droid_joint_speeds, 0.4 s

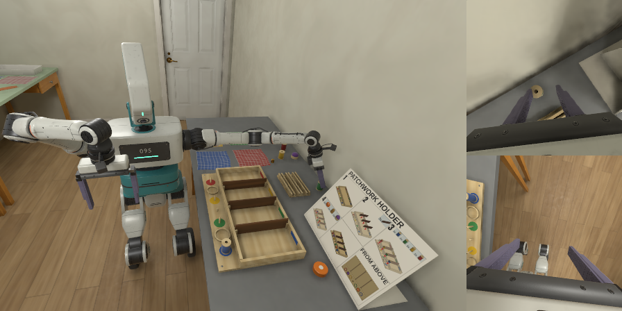R joints 135 22 -105 84 -50 98 -121, 430 -95 225, 0 0 -100, 0 -100 0, 128. L joints -33 84 59 55 62 -85 20, 299 851 58, 19 36 -91, 90 -45 1, 62. Torso joints 214. Base. Camera 1092 82 803, -80 27 -53, 28 96 7

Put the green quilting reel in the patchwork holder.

[0.00, 0.00, 0.00, 0.00, 0.00, 0.00, 0.00, 0.00, 0.01, -0.02, 0.02, 0.01, -0.02, -0.01, -0.01, 0.52, 0.000, 0.000, 0.000, 0.000]
